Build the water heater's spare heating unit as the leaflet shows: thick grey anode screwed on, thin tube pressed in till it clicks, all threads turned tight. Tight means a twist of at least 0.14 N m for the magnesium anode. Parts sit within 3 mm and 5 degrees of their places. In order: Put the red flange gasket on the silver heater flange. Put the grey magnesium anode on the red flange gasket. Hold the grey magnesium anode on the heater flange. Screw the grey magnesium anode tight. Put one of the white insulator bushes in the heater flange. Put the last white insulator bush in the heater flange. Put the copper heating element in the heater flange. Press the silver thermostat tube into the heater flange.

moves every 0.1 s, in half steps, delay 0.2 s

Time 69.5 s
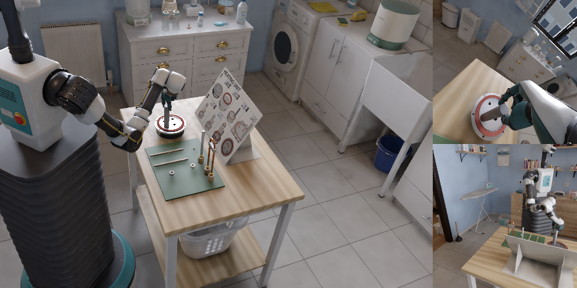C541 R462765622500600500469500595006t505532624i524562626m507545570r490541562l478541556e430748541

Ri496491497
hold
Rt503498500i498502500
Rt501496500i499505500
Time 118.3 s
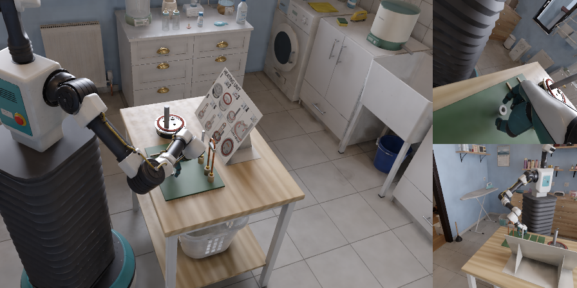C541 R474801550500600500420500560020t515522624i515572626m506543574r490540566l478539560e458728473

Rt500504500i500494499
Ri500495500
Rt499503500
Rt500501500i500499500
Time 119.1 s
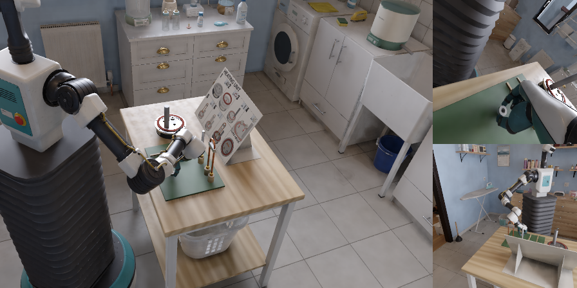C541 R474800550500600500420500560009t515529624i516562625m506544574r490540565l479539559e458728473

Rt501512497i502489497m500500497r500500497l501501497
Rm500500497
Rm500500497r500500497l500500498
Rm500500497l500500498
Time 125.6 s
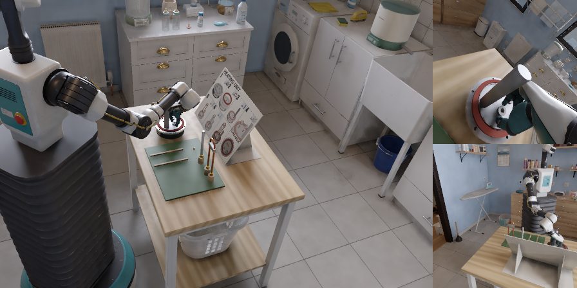C541 R470793629499600501439499579015t516525624i516567625m506545564r490542557l478541551e438738551

Rm500498504
Rm500500502r500500502l501499503
Rm500501502r500500502
Rm500501502r500500502
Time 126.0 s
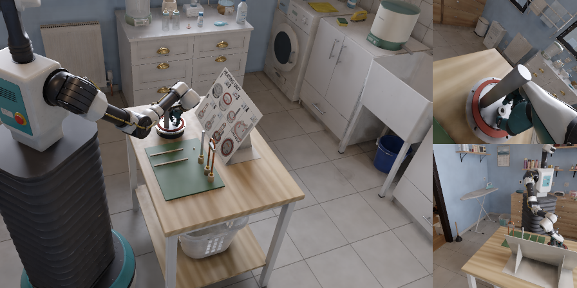C541 R470793629499600501439499579015t515525624i515568625m506542571r490540562l478539556e438738551

R499494498t500494500i500506500r500500502l500500502
R511478495496502501500t500482500i500518500m500501502r500500502
R528458490495506506500t500479500i500521500r500500502
R558442477493510510500t500484500l500501501
R581440462489514514500
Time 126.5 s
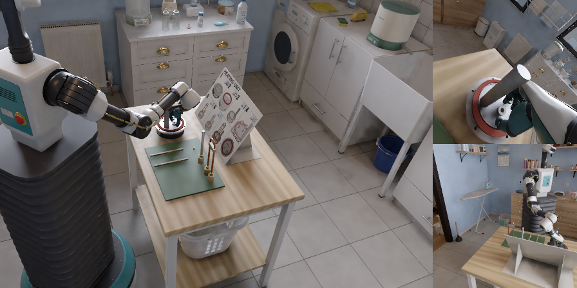C541 R472790629498600499440499580038t515511625i515584626m507544574r490540565l479539559e439737551

R593436448487518514500
R590436438487518514500
R581432429491516511500
R569428424492514509500
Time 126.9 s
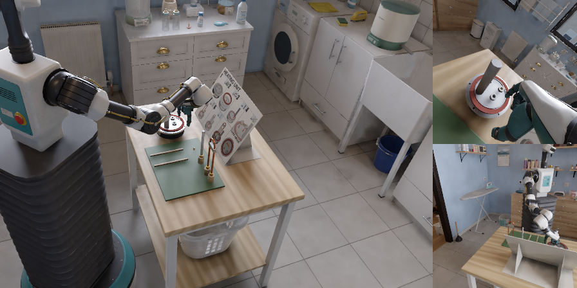C541 R486780622490599494447500585049t515503624i515590625m507544574r490540566l479539559e452728549

R561424416493514506500
R553424412495512504500
R549426409497508503500
R546424408497506503500
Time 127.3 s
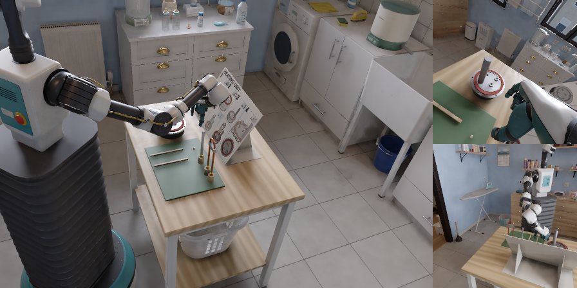C541 R499767607484598490456502590049t515503624i515590625m507544574r490540566l479539559e462726538

R544426408
R543426404501502504500
R539430399502500506500
R536434396502500506500
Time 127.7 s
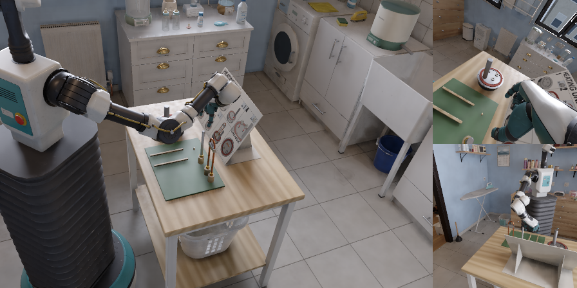C541 R509754590483598490459502591049t515503624i515590625m507544574r490540566l479539559e471721522

R531444391498500509500
R523458387497500511500
R512478390496502514500
R501496402494504514500
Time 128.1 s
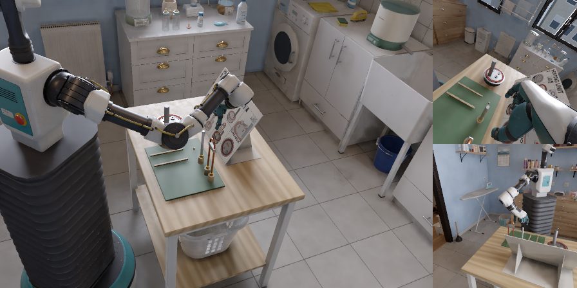C541 R515743570478597490459500591049t515503624i515590625m507544574r490540566l479539559e477711505

R493516427493504512500
R490526451495504510500
R491524478
R495510491
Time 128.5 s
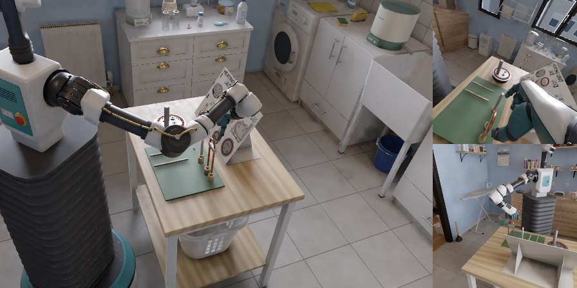C541 R516743553470595487461500592049t515503624i515590625m507544574r490540566l479539559e478705491

R498502499
hold
hold
hold
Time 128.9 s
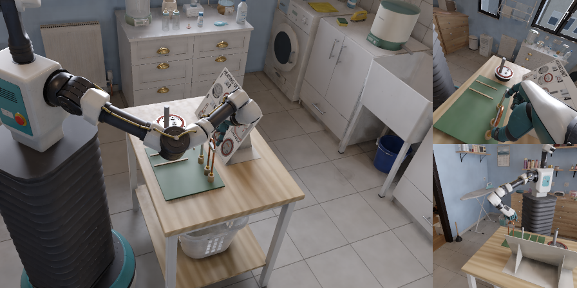C541 R516746551469594487461500592049t515503624i515590625m507544574r490540566l479539559e478705490

R496516499
R496536499
R498552499
R498552501
R498542501
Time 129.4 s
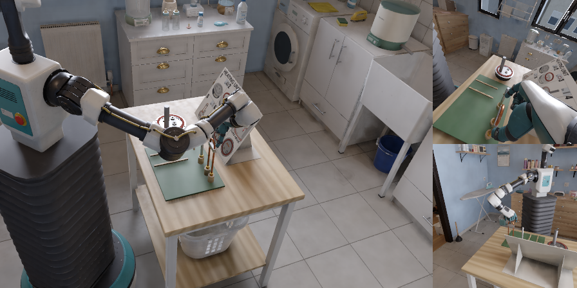C541 R515751551468594487462500592049t515503624i515590625m507544574r490540566l479539559e477708491

R496530499
R498514499
hold
hold
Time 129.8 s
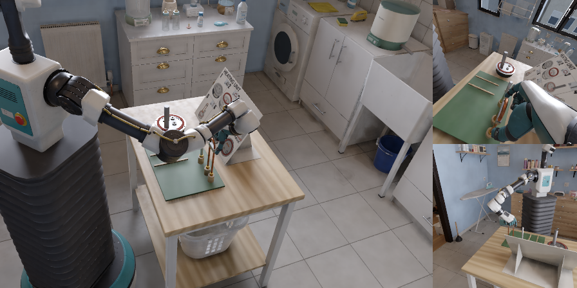C541 R516759551468594487461500592049t515503624i515590625m507544574r490540566l479539559e476711493

hold
R496496499t500505500i500495500
hold
Ri500495500
Rt500504500i500495500
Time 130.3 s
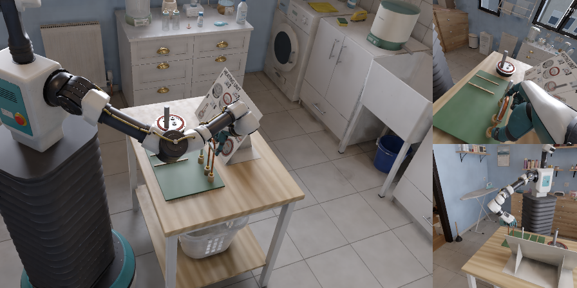C541 R516759551469594487461500592046t515505624i515588625m507544574r490540566l479539559e476711493

Rt500504500i500495500
Rt500504500i500495500
Rt500504500i500495500
Rt500503500i500499500
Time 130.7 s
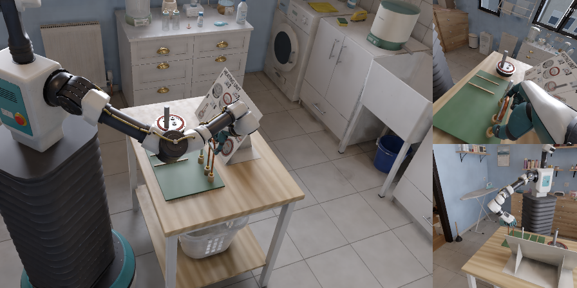C541 R516759551469594487461500592037t515511624i515581625m507544574r490540566l479539559e476711493

Rt500499500i500499500
Rt501506500i501493500m500500499r500500499l500500499
Rt501512499i501485498m500500497r500500497l500500497
Rt501517498i501482497l501500497
Rt501517498m500500497r500500497
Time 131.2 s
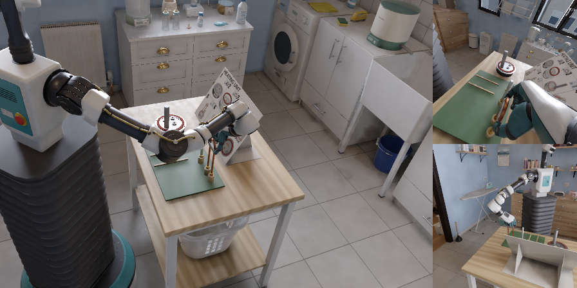C541 R516759551469594487461500592034t515512625i515578625m507544572r490540564l478539558e476711493

Rt501519497i502482497m500500497r500500497l501501498
Rm500500497l500500498
Rm500500497r500500497l500500498
Rm500500497r500500497l500500498
R496492499
R496476499m500500497r500501498l500501498
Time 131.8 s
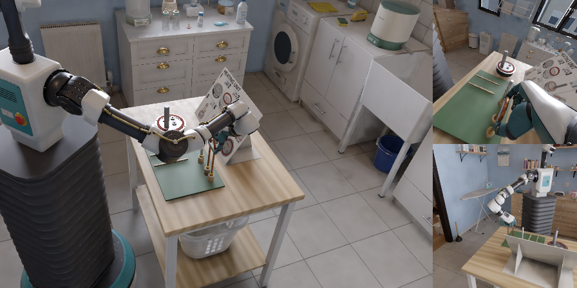C541 R516759551469594487461500592033t515513624i515578625m507544568r490540560l479540554e476711493

R498456501
R498440501
R498436507m500501498r500501499l500501499
R501442533500504500500
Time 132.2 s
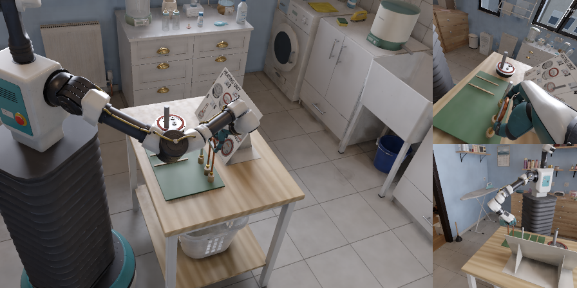C541 R516755551469594487461500592033t515513624i515578625m507544565r490541558l478541552e477708492

R507452567500510500500
R506466598500514500500r499501499
R499476613498514501500
R483484620500512500500
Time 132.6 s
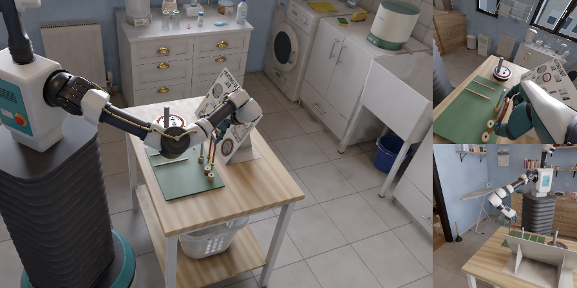C541 R517745559468594488465500594034t515513624i515578625m507545563r490541557l478542551e478710502

R467488618500508500500
R451492610
R439492605499502498500
R426492598
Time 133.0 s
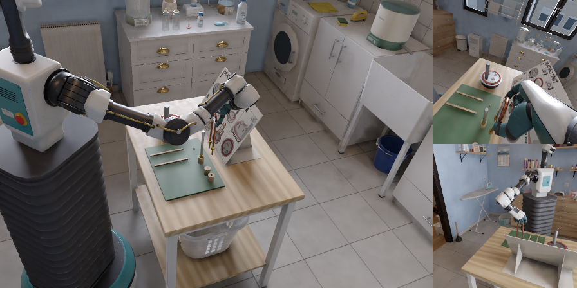C541 R513743583467594490472500596034t515513624i515578625m507545563r490542556l478542551e475714521

R418492592
R412492586502498499500
R407492583502496499500
R407492581502494499500
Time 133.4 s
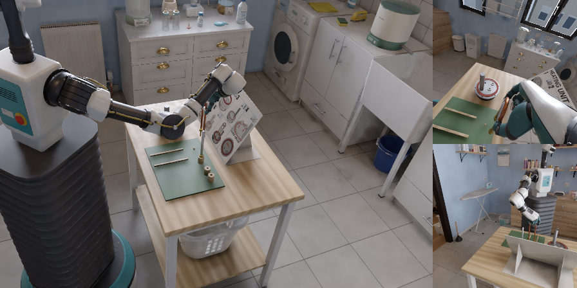C541 R499742601467594490472501596034t515513624i515578625m507545563r490542556l478542551e468720533

R407492581500494500500
R412494584
R417498587
R428502581
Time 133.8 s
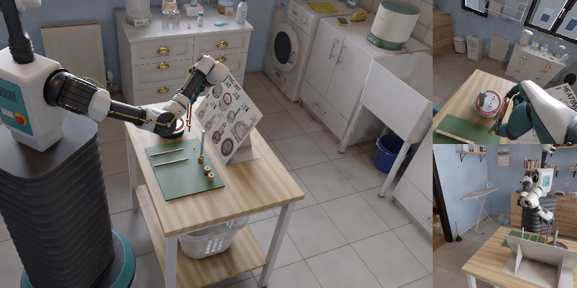C541 R484742615468594489469500595034t515513624i515578625m507545563r490542556l478542551e458725545

R438506574
R452512558
R466516541
R481514522
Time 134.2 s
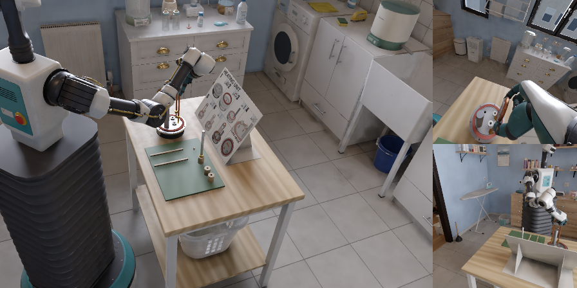C541 R472743630467594488468501595034t515513624i515578625m507545563r490542556l478542551e448724557

R492504509
R496498501
hold
hold
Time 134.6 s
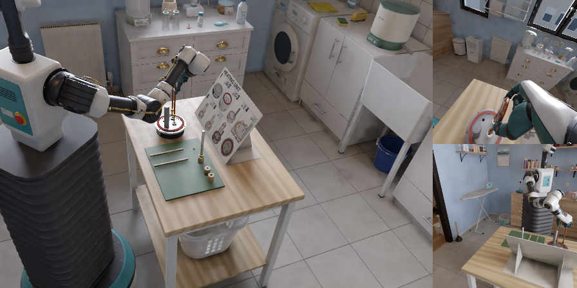C541 R469746635468594489468501595034t515513624i515578625m507545563r490542556l478542551e446724559

R498496499
hold
R498500499
R497504497
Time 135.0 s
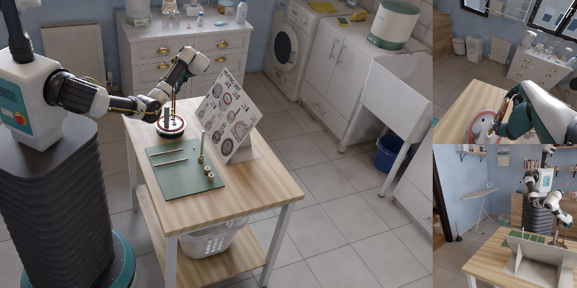C541 R469746635468594489468500595034t515513624i515578625m507545563r490542556l478542551e446724559

R497508497
R498506499
R498504499
R498504499
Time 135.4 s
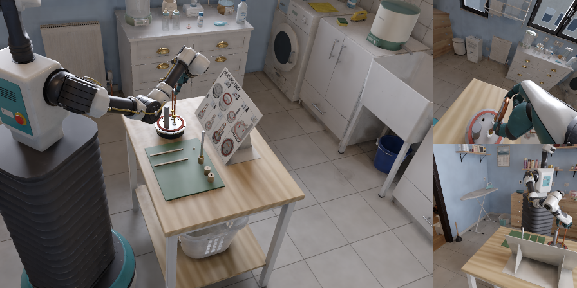C541 R469748634468594489468500595034t515513624i515578625m507545563r490542556l478542551e446725559

R498506499
R498506499
R498506499
R496506499
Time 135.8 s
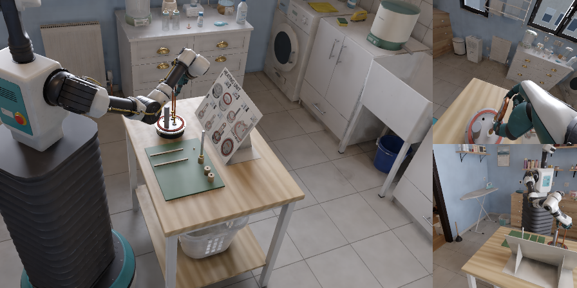C541 R469749634468594489468501595034t515513624i515578625m507545563r490542556l478542551e446725558

R496508499
R496508499
R498506499
R498506501
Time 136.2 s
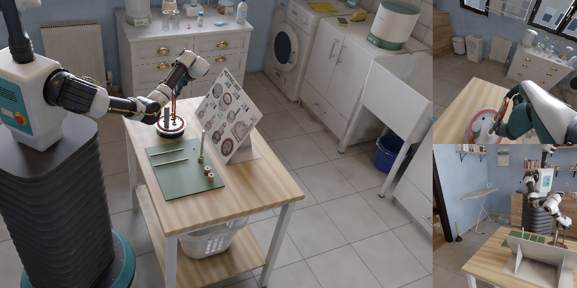C541 R469752635468594489468500595034t515513624i515578625m507545563r490542556l478542551e445726558

R498506501
R498506501
R498506499
R498506499
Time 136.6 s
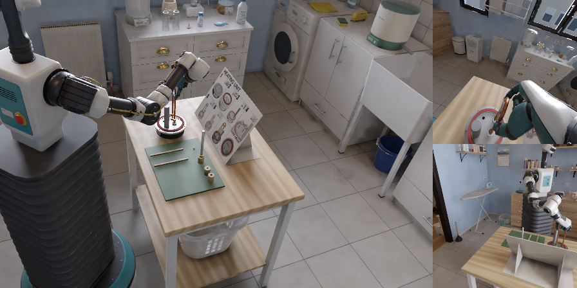C541 R469754635468594489468501595034t515513624i515578625m507545563r490542556l478542551e445726558

R496506499
R496504499
R498502499
hold
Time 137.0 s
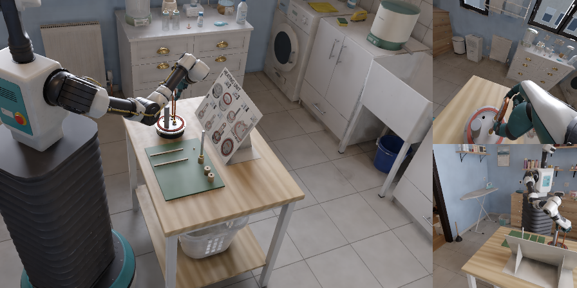C541 R469756635468594489468500595034t515513624i515578625m507545563r490542556l478542551e445726558

R498496499
hold
hold
hold
R498496499t500514498i501486498r500501499
